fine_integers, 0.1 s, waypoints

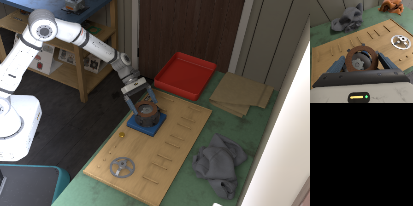R 684 54 129, 52 -56 -64, -74 -67 -1, 103. Base. Camera 683 -1056 1188, 3 73 -68, 100 1 5
68433,5422,12919,23601,-10471,11022,10337,0,0,0

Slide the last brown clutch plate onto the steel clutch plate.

68002,7656,12484,23607,-10476,11000,9967,38,0,0
